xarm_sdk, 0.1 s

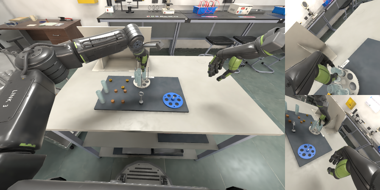R 437 -279 1029, 0 0 -100, 86 51 0, 16, tips 15 31 124, 22 62 125, 4 62 125, -13 62 121, -28 65 109. L 607 14 947, 0 0 -100, -97 23 0, 10, tips 15 -29 124, 16 -62 125, 7 -45 63, -10 -42 56, -22 -42 51. Base. Head 2 48. Camera 101 1 1274, 67 3 -74, 4 -100 0
right.set_servo_cartesian([437.0, -278.6, 1028.8, 179.7, 0.0, 120.4])
right.set_gripper_position(144)
right.move_thumb(14.7, 31.0, 124.5)
right.move_index(21.5, 62.0, 125.3)
right.move_middle(3.7, 62.4, 125.3)
right.move_ring(-12.6, 62.4, 121.1)
right.move_little(-28.0, 65.0, 109.3)
left.set_servo_cartesian([606.5, 13.6, 946.7, 179.9, -0.2, -103.1])
left.set_gripper_position(85)
left.move_thumb(15.4, -28.9, 124.3)
left.move_index(15.9, -61.9, 125.4)
left.move_middle(6.6, -45.1, 62.9)
left.move_ring(-10.0, -42.4, 56.2)
left.move_little(-21.8, -41.7, 51.1)
base.move(0.0, 0.0, 0.0)
head.move(2.3, 48.0)

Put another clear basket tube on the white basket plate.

right.set_servo_cartesian([437.2, -278.5, 1028.7, 179.7, 0.0, 120.4])
right.set_gripper_position(143)
right.move_thumb(14.7, 30.2, 124.5)
right.move_middle(3.7, 62.8, 125.3)
right.move_little(-28.0, 65.1, 109.3)
left.set_servo_cartesian([606.3, 12.9, 941.7, 179.9, -0.2, -103.1])
left.set_gripper_position(0)
left.move_thumb(16.2, -40.9, 121.3)
left.move_index(17.5, -50.8, 121.4)
left.move_middle(6.6, -45.1, 62.8)
left.move_ring(-10.4, -41.9, 56.7)
left.move_little(-21.2, -40.9, 51.7)
base.move(0.0, 0.1, 0.0)
